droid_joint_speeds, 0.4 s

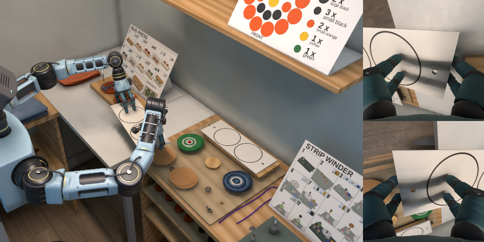R joints 84 35 -69 79 90 -92 -37, 563 -130 150, 7 27 -96, 16 95 28, 78, tips 19 -48 131, 19 46 131, -19 46 131, -19 -48 131. L joints 96 22 -90 48 -69 88 107, 612 132 144, -3 -34 -94, 17 93 -34, 78, tips 19 49 131, 19 -45 131, -19 -45 131, -19 48 131. Torso joints 611. Base. Camera -133 -1179 1257, 49 60 -63, 78 -63 1

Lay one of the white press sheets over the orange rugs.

[0.00, -0.02, 0.00, -0.01, 0.00, 0.00, 0.00, 0.32, 0.000, 0.000, 0.000, 0.000, 0.000, 0.000, 0.000, 0.000, 0.000, 0.000, 0.000, 0.000, 0.00, 0.00, 0.00, -0.01, 0.00, 0.00, -0.01, 0.32, 0.000, 0.000, 0.000, 0.000, 0.000, 0.000, 0.000, 0.000, 0.000, 0.000, 0.000, 0.000, 0.000, -0.014, 0.033, 0.014]
